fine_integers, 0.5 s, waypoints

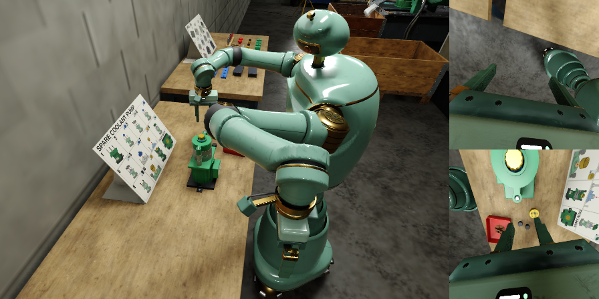R 473 -50 248, 1 1 -100, 99 16 1, 42. L 205 580 360, 0 0 -100, 0 -100 0, 110. Base. Camera 299 899 853, 7 -78 -63, -99 -10 2
47308,-5006,24778,20395,23848,157,4168,20497,57963,36021,31382,4,-15,11000,0,0,0

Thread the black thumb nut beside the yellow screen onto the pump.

48108,-16838,9438,13727,28179,12,4168,20506,57999,35993,31391,5,-15,11000,-5,6,2
